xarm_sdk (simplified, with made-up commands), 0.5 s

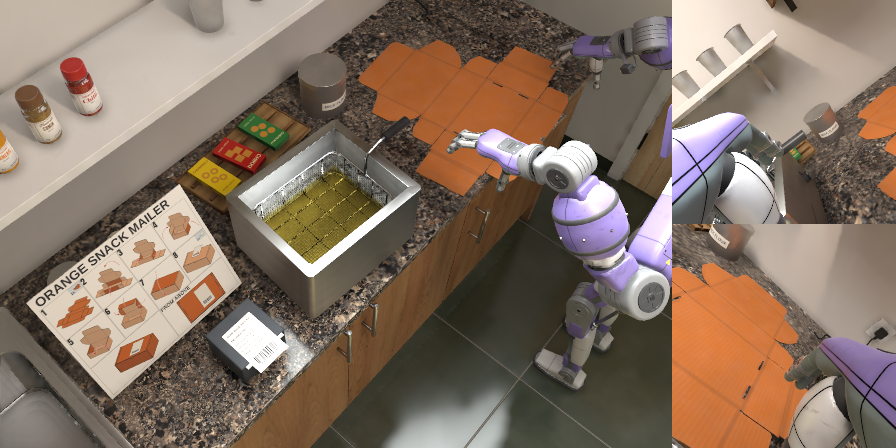R 376 -76 1041, 10 -8 -99, 99 11 9, 96, tips 15 -12 123, 21 106 124, 4 106 125, -13 107 122. L 335 449 1204, 34 1 -94, -94 7 -34, 96, tips 15 12 123, 21 -106 124, 4 -106 125, -13 -107 122. Base. Camera -4 1251 2234, 37 -41 -83, -75 -66 -1
right.set_servo_cartesian([375.9, -76.2, 1041.4, 174.7, 5.3, 95.8])
right.set_gripper_position(850)
right.move_thumb(15.0, -12.1, 123.0)
right.move_index(21.1, 105.8, 124.2)
right.move_middle(4.0, 106.4, 125.3)
right.move_ring(-12.5, 106.8, 121.6)
left.set_servo_cartesian([335.1, 449.1, 1203.5, -160.1, 2.0, -93.7])
left.set_gripper_position(850)
left.move_thumb(15.0, 12.0, 123.1)
left.move_index(21.1, -105.7, 124.2)
left.move_middle(4.0, -106.2, 125.3)
left.move_ring(-12.6, -106.9, 121.6)
base.move(0.0, 0.0, 0.0)

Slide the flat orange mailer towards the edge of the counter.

right.set_servo_cartesian([376.1, -76.3, 1041.3, 174.7, 5.3, 95.8])
right.move_thumb(14.9, -12.0, 123.1)
right.move_index(21.1, 105.6, 124.3)
right.move_middle(3.9, 106.3, 125.3)
right.move_ring(-12.6, 106.7, 121.6)
left.set_servo_cartesian([378.1, 398.5, 1104.5, -151.7, 5.6, -92.5])
base.move(-0.1, 0.1, 0.0)
